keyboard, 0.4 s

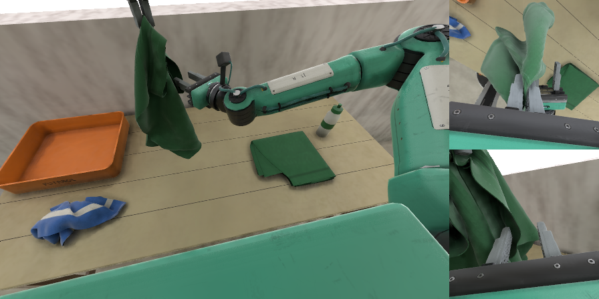R -116 269 473, -74 3 67, 67 0 74, 40. L -173 148 446, 1 100 0, 80 -1 60, 5. Base. Head -12 52. Camera 658, 0 79 61, 100 0 0

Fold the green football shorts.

R> a5 s2 x21 L> x3
